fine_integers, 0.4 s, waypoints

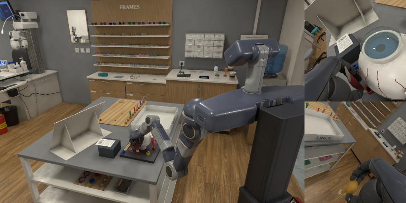R 432 -270 1130, 14 -2 -99, 98 -10 14, 27, tips 16 23 124, 24 66 125, 6 64 126, -10 42 58, -22 41 52. L 532 343 940, 5 -4 -100, -63 -78 0, 14, tips 15 -32 124, 24 -60 126, 6 -61 125, -10 -43 57, -22 -42 51. Base. Camera -537 635 1688, 87 -32 -38, -35 -93 -2
43205,-27012,113033,22436,20338,1436,2666,1609,2347,12421,2396,6577,12519,610,6449,12560,-1034,4200,5756,-2159,4138,5208,53171,34272,94009,29427,-10429,969,1382,1503,-3167,12449,2389,-5995,12552,635,-6103,12523,-1023,-4275,5651,-2191,-4165,5127,0,0,0

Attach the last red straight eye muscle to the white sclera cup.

43194,-26972,113044,22387,20468,1462,1149,1584,3064,12272,2406,6347,12539,606,5990,12383,-958,4136,5825,-2065,4066,5256,53429,34388,94009,29441,-10398,976,69,1565,-3964,12250,2311,-5639,12453,623,-5672,12345,-973,-4235,5783,-2154,-4168,5126,-30,10,-2
